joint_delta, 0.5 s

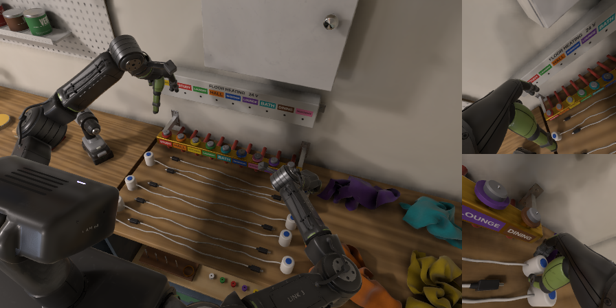R joints 67 45 -72 84 29 -76 65, 624 -336 30, 6 -20 -98, 90 -41 14, 32, tips 15 22 124, 24 69 125, 7 68 125, -10 40 67, -22 39 59. L joints 99 25 -62 77 62 -98 43, 596 136 326, 0 0 -100, -100 0 0, 96, tips 15 12 123, 23 -106 124, 6 -106 125, -10 -40 66, -21 -39 60. Torso joints 426. Base. Camera -59 -299 875, 66 22 -72, 33 -94 1

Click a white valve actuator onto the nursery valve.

R507506505514507486495481t503532490i498483496m499485494r500500494l501501495 L487513501520498509496482t500487501i500516501m500513500r500500500l500500500 B500500500
